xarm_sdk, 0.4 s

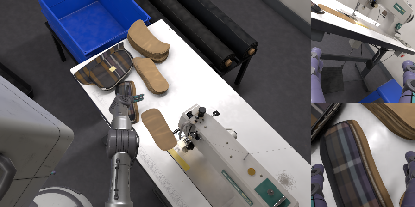R 556 -110 815, 69 -5 -72, 0 -100 7, 83, tips 0 -50 96, 8 50 96, -8 50 97. L 241 103 827, 26 -96 -7, -87 -26 42, 83, tips 0 50 96, 8 -49 97, -8 -49 97. Camera -88 -288 1925, 49 6 -87, 14 -99 2
right.set_servo_cartesian([556.2, -110.5, 815.1, 174.8, -43.9, 3.6])
right.set_gripper_position(850)
right.move_thumb(0.0, -49.9, 96.0)
right.move_index(7.6, 49.6, 96.5)
right.move_middle(-7.6, 49.5, 96.7)
left.set_servo_cartesian([240.7, 102.8, 827.3, 99.4, -64.6, 6.4])
left.set_gripper_position(850)
left.move_thumb(0.0, 50.0, 96.0)
left.move_index(7.6, -49.4, 96.7)
left.move_middle(-7.6, -49.4, 96.7)

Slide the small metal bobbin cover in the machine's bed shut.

right.set_servo_cartesian([553.6, -160.9, 814.4, 182.0, -43.8, -18.3])
right.move_thumb(0.0, -49.4, 96.0)
right.move_index(7.6, 49.4, 96.6)
right.move_middle(-7.6, 49.4, 96.8)
left.set_servo_cartesian([240.7, 102.7, 827.2, 99.4, -64.7, 6.4])
